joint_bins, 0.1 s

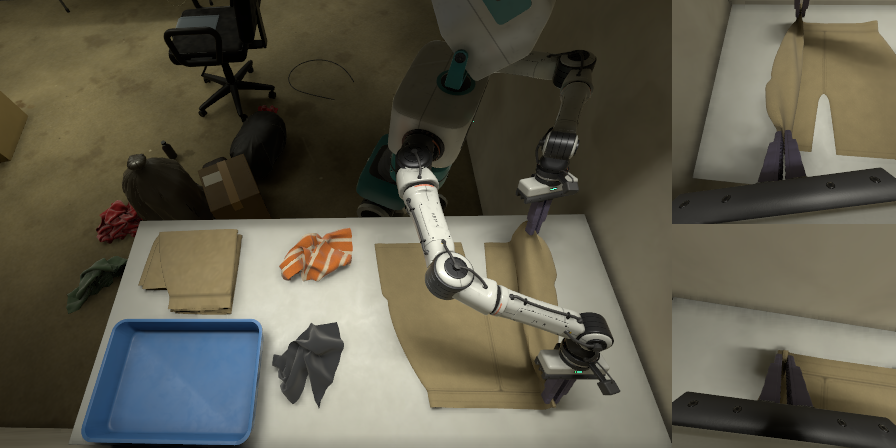R joints 96 60 -103 68 71 -77 76, 565 -584 883, 18 -39 -90, -91 -43 0, 9. L joints 103 -7 -88 85 -91 75 -138, 407 -197 981, 22 -30 -93, -80 -60 1, 5. Torso joints 311. Base. Camera 148 -823 1869, -25 41 -88, 90 43 -5

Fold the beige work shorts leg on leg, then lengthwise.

131 137 129 139 125 126 128 14 131 127 130 133 128 128 133 13 128 128 128 128
